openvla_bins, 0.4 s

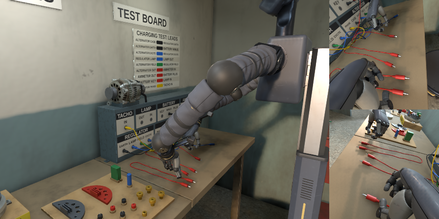R 158 215 1138, 21 98 -5, -79 14 -60, 8, tips 17 30 106, 18 64 107, 7 43 74, -10 40 66, -21 39 59. L 62 269 887, 28 94 20, -2 21 -98, 13, tips 17 -27 106, 17 -67 108, 7 -43 74, -10 -40 66, -22 -39 60. Base. Camera 496, 0 -98 -21

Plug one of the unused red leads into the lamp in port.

129 136 126 127 120 127 22 128 128 128 128 128 128 128 128 128 128 128 128 128 128 128 132 136 127 130 136 132 35 128 128 128 128 128 128 128 128 128 128 128 128 128 128 128 128 128 128
